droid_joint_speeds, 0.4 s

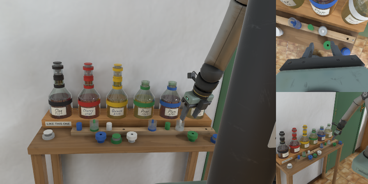R joints 21 27 11 127 27 11 -56, 503 -55 854, 32 11 -94, 31 -95 0, 54. Torso joints 497. Base. Camera -205 273 1228, 92 -14 -35, -13 -99 6

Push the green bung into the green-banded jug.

[0.43, 0.34, 0.29, -0.01, -0.06, -0.28, -0.31, 0.51, 0.000, 0.000, 0.000, 0.000]
